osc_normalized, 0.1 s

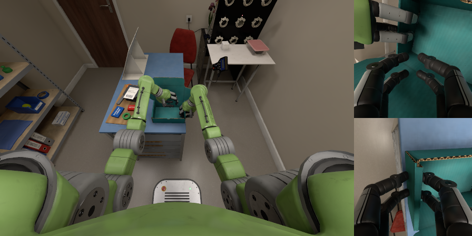R 580 -50 876, 10 27 -96, -3 96 27, 4, tips 19 -13 143, 18 7 142, -18 6 144, -18 -13 144. L 628 24 947, 19 -55 -82, -15 80 -57, 14, tips 18 15 147, 18 -15 146, -18 -15 146, -18 15 147. Base. Head 0 57. Camera 102 0 1571, 54 0 -84, 0 -100 0

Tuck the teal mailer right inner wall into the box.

[0.000, 0.000, 0.000, 0.000, 0.000, 0.000, 1.00, 0.000, 0.000, 0.000, 0.000, 0.000, 0.000, 0.000, 0.000, 0.000, 0.000, 0.000, 0.000, 0.009, -0.082, -0.016, -0.015, -0.003, 0.004, 0.77, 0.000, 0.000, 0.000, 0.000, 0.000, 0.000, 0.000, 0.000, 0.000, 0.000, 0.000, 0.000, 0.000, 0.000, 0.000, 0.000, 0.000]
